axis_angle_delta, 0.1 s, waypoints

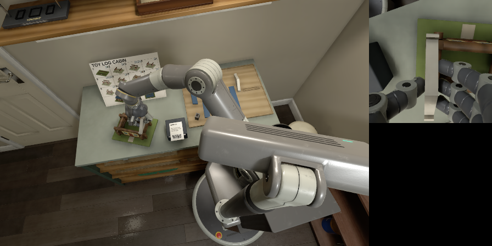R 512 425 155, 0 1 -100, 46 89 1, 12, tips 0 -18 174, 30 17 178, 0 17 178, -30 18 177. Base. Camera -70 266 1137, 45 -6 -89, -27 -96 -7

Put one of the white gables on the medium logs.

position: 0.2 1.3 -1.6; rotation: 0.75 -0.52 0.42 0.7; gripper: 0.0; thumb: 0.0 1.4 -0.6; index: 0.0 -0.7 -0.2; middle: 0.0 -0.9 -0.3; ring: 0.0 -0.7 -0.3
base: 0.0 0.0 0.0
